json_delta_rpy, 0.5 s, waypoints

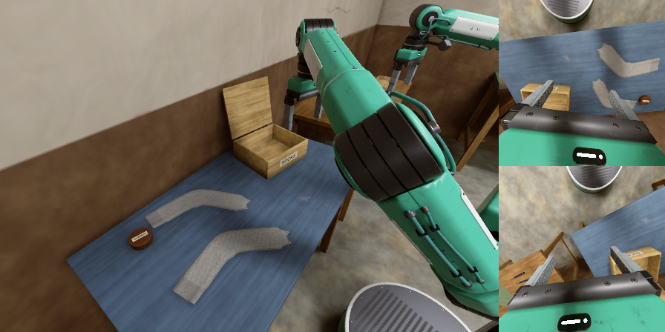R 535 -220 1196, 0 0 -100, 0 100 0, 110. L 568 253 1182, 0 0 -100, 0 100 0, 110. Base. Camera 174 731 1473, 64 -47 -61, -59 -81 -1

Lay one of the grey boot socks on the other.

{"right": {"position": {"x": -0.7, "y": -2.4, "z": 0.2}}, "left": {"position": {"x": -0.6, "y": -2.4, "z": 1.1}}, "base": {"forward": 13.0, "left": 15.2, "turn_left": 1.1}}
